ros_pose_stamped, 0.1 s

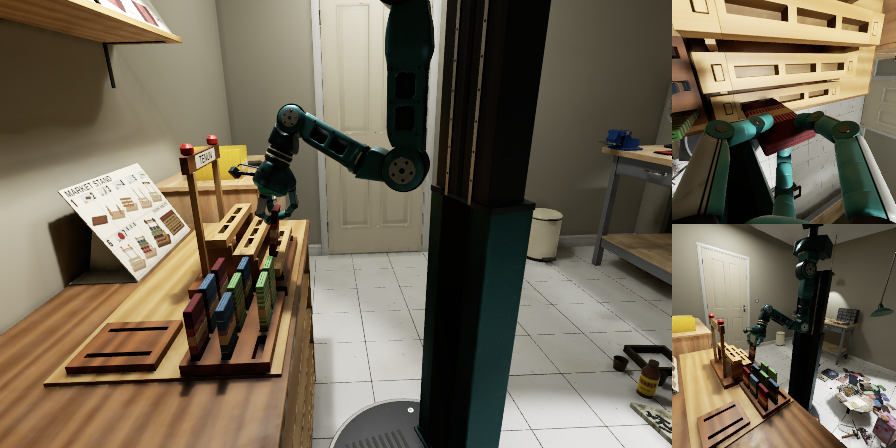R 322 -199 196, 1 -47 -88, -73 -61 31, 25, tips 0 -24 153, 20 12 152, -13 7 151. Base. Camera 418 712 472, -25 -91 -32, -96 28 -3
pose: {position: {x: 0.3218, y: -0.1994, z: 0.1955}, orientation: {x: 0.891, y: -0.386, z: 0.099, w: 0.219}}
gripper: {position: 0.0249}
thumb: {thumb_x: 0.0000, thumb_y: -0.0236, thumb_z: 0.1525}
index: {index_x: 0.0205, index_y: 0.0118, index_z: 0.1522}
middle: {middle_x: -0.0130, middle_y: 0.0075, middle_z: 0.1513}
base: {forward: 0.0000, left: 0.0000, turn_left: 0.000}

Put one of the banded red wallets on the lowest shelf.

pose: {position: {x: 0.3227, y: -0.1985, z: 0.1955}, orientation: {x: 0.890, y: -0.386, z: 0.101, w: 0.223}}
gripper: {position: 0.0102}
thumb: {thumb_x: 0.0000, thumb_y: -0.0190, thumb_z: 0.1507}
index: {index_x: 0.0140, index_y: 0.0084, index_z: 0.1496}
middle: {middle_x: -0.0006, middle_y: 0.0009, middle_z: 0.1443}
